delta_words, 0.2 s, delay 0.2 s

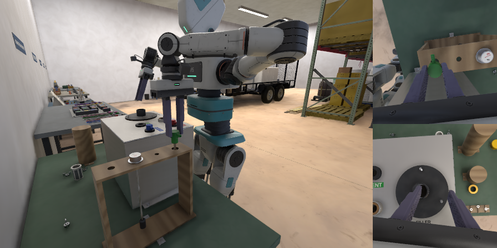R -270 131 972, -29 93 -23, -43 9 90, 62. L -42 182 535, 0 100 0, -81 0 -59, 31. Base. Camera 522, 0 28 96, 100 2 0

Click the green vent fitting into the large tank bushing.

R right 0 L left 9 up 52 away 12 tipaway 0 close 31 B500500500
